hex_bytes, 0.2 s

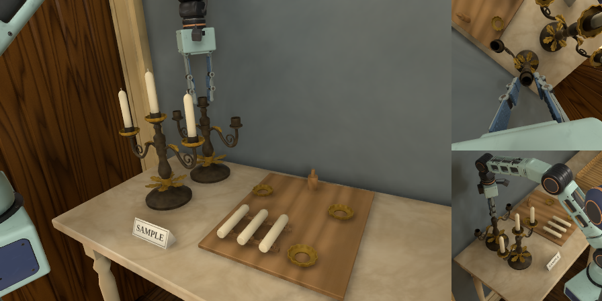R -83 165 881, 0 100 0, -92 0 -39, 37. Camera 428, -3 37 93, 100 8 0

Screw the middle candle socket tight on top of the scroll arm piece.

7F37FD7F87FE8022CBBAC
